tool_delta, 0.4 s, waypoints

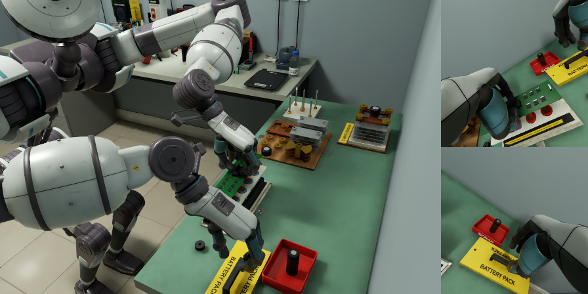R 2 572 470, 0 100 0, 88 0 -47, 28, tips 21 34 154, 33 82 154, 9 82 154. L 23 563 738, 5 100 -1, -91 5 41, 3, tips 24 -41 133, 27 -72 135, 9 -56 79. Base. Camera 674, -3 54 84, 100 5 0

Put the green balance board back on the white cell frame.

R500500500500500500501t500500500i500500500m500501500 L500501509500500500497t502494498i502508495m500501501 B500500500
